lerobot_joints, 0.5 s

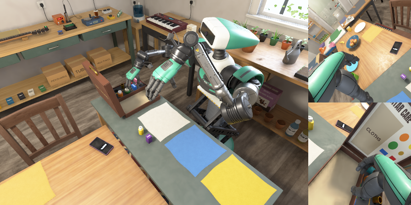R joints 23 68 -2 123 63 -76 21, 490 -309 917, 0 -1 -100, 98 20 0, 40, tips 15 19 125, 24 75 126, 7 74 125, -10 41 65, -22 40 59. L joints 115 33 -48 86 67 -115 40, 534 174 1245, 0 0 -100, -100 0 0, 96, tips 15 12 123, 21 -106 124, 4 -106 125, -13 -107 122, -28 -104 102. Torso joints 193. Base. Camera 807 680 1717, -31 -66 -68, -89 46 -4
{"right_j1.pos": 22.8, "right_j2.pos": 67.7, "right_j3.pos": -1.9, "right_j4.pos": 123.2, "right_j5.pos": 63.1, "right_j6.pos": -76.1, "right_j7.pos": 20.8, "right_grip.pos": 42, "right_thumb_x.pos": 15.3, "right_thumb_y.pos": 18.8, "right_thumb_z.pos": 124.8, "right_index_x.pos": 24.0, "right_index_y.pos": 74.6, "right_index_z.pos": 125.7, "right_middle_x.pos": 6.6, "right_middle_y.pos": 73.8, "right_middle_z.pos": 125.2, "right_ring_x.pos": -9.7, "right_ring_y.pos": 40.9, "right_ring_z.pos": 65.1, "right_little_x.pos": -21.5, "right_little_y.pos": 39.7, "right_little_z.pos": 58.8, "left_j1.pos": 114.7, "left_j2.pos": 33.3, "left_j3.pos": -48.2, "left_j4.pos": 85.9, "left_j5.pos": 66.6, "left_j6.pos": -114.9, "left_j7.pos": 40.2, "left_grip.pos": 100, "left_thumb_x.pos": 15.1, "left_thumb_y.pos": 12.0, "left_thumb_z.pos": 123.1, "left_index_x.pos": 21.1, "left_index_y.pos": -105.7, "left_index_z.pos": 124.2, "left_middle_x.pos": 4.0, "left_middle_y.pos": -106.2, "left_middle_z.pos": 125.3, "left_ring_x.pos": -12.5, "left_ring_y.pos": -106.9, "left_ring_z.pos": 121.5, "left_little_x.pos": -28.1, "left_little_y.pos": -104.4, "left_little_z.pos": 102.2, "t1.pos": 192.7, "forward.pos": 0.0, "left.pos": 0.0, "turn_left.pos": 0.0}

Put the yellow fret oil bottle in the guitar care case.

{"right_j1.pos": 45.6, "right_j2.pos": 50.4, "right_j3.pos": -25.4, "right_j4.pos": 124.7, "right_j5.pos": 49.0, "right_j6.pos": -88.6, "right_j7.pos": 31.3, "right_grip.pos": 42, "right_thumb_x.pos": 15.2, "right_thumb_y.pos": 19.0, "right_thumb_z.pos": 124.8, "right_index_x.pos": 24.0, "right_index_y.pos": 74.2, "right_index_z.pos": 125.7, "right_middle_x.pos": 6.7, "right_middle_y.pos": 73.9, "right_middle_z.pos": 125.2, "right_ring_x.pos": -9.7, "right_ring_y.pos": 39.9, "right_ring_z.pos": 65.8, "right_little_x.pos": -21.1, "right_little_y.pos": 39.2, "right_little_z.pos": 59.5, "left_j1.pos": 114.6, "left_j2.pos": 33.4, "left_j3.pos": -48.2, "left_j4.pos": 85.9, "left_j5.pos": 66.7, "left_j6.pos": -114.9, "left_j7.pos": 40.2, "left_grip.pos": 100, "left_thumb_x.pos": 15.1, "left_thumb_y.pos": 12.0, "left_thumb_z.pos": 123.1, "left_index_x.pos": 21.1, "left_index_y.pos": -105.7, "left_index_z.pos": 124.2, "left_middle_x.pos": 4.0, "left_middle_y.pos": -106.2, "left_middle_z.pos": 125.3, "left_ring_x.pos": -12.5, "left_ring_y.pos": -106.9, "left_ring_z.pos": 121.5, "left_little_x.pos": -28.1, "left_little_y.pos": -104.4, "left_little_z.pos": 102.2, "t1.pos": 193.1, "forward.pos": 0.0, "left.pos": 0.0, "turn_left.pos": 0.0}
